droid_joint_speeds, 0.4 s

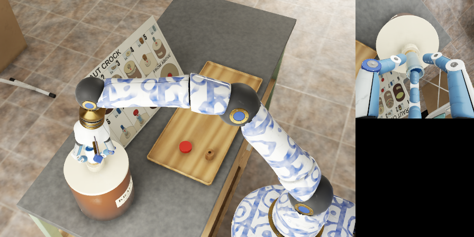R joints 3 36 31 61 -17 76 11, 630 145 1153, 17 7 -98, 96 20 18, 34, tips 0 -25 146, 22 12 147, -22 12 147. Torso joints 570. Base. Camera 154 560 2068, 27 -54 -80, -90 -43 -2

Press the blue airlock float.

[-0.01, 0.02, 0.00, -0.01, 0.00, -0.01, 0.00, 0.76, 0.000, 0.000, 0.000, 0.000, 0.000, 0.000, 0.002, 0.001, 0.000, 0.000, 0.000, 0.000, 0.000]
